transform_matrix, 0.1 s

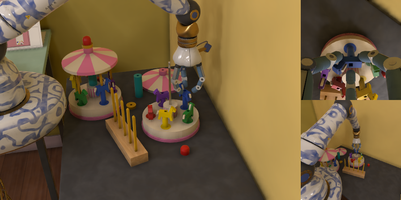R 615 79 114, -2 -6 -100, -3 -100 6, 34, tips 0 -25 147, 22 12 147, -22 13 147. Base. Camera 339 -945 759, 12 83 -55, 98 -18 -4
matrix: 0.999 -0.032 -0.021 0.615 -0.033 -0.998 -0.056 0.079 -0.019 0.057 -0.998 0.114; gripper: 0.034; thumb: 0.000 -0.025 0.147; index: 0.022 0.012 0.147; middle: -0.022 0.013 0.147
base: 0.000 0.000 0.000

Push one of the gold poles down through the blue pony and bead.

matrix: 0.999 -0.032 -0.022 0.615 -0.033 -0.998 -0.056 0.079 -0.021 0.057 -0.998 0.126; thumb: 0.000 -0.025 0.146
